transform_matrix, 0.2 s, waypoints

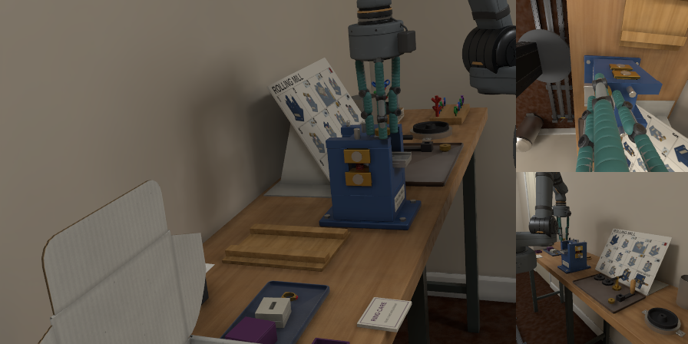R 391 159 202, 0 0 -100, 69 72 0, 35. Base. Camera 82 1393 511, 41 -87 -28, -91 -39 -12
matrix: -0.720 0.694 0.001 0.391 0.694 0.720 0.002 0.159 0.000 0.002 -1.000 0.202; gripper: 0.035
base: 0.000 0.000 0.000

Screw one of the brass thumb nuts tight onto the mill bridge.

matrix: -0.951 0.308 0.000 0.391 0.308 0.951 0.002 0.159 0.000 0.002 -1.000 0.202
